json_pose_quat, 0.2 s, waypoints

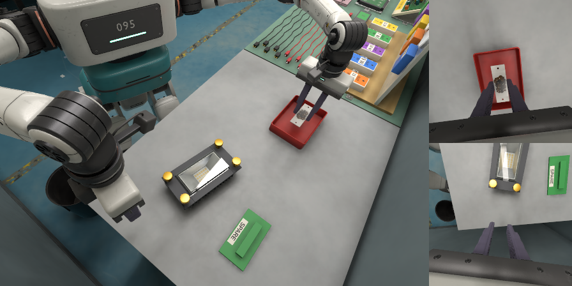R 559 -176 137, 0 0 -100, 99 14 0, 32. L 516 385 59, 1 0 -100, -95 -32 -1, 33. Base. Camera 763 -142 613, -43 34 -84, 53 85 7
{"right": {"position": [0.559, -0.176, 0.137], "rotation": [0.000, 0.657, 0.754, 0.000], "gripper": 0.032}, "left": {"position": [0.516, 0.385, 0.059], "rotation": [0.002, -0.813, 0.582, -0.002], "gripper": 0.033}, "base": [0.000, 0.000, 0.000]}

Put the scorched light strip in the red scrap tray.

{"left": {"position": [0.517, 0.384, 0.044], "gripper": 0.027}}
